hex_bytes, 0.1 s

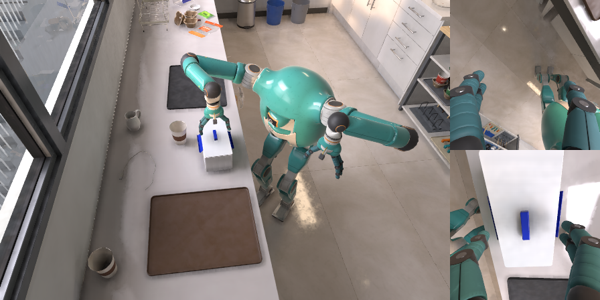R -50 1035 1048, 2 100 0, -99 2 -15, 119, tips 0 -69 146, 12 67 147, -12 67 147. L 391 960 770, 0 100 0, -77 0 63, 126, tips 0 75 145, 12 -74 147, -12 -74 147. Base. Camera 2025, 0 75 66, 100 0 0

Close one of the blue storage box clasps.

7F983A7F189E8197FC04C800800800800800800800800800800800800800800800000800800800800800800800800800800800800
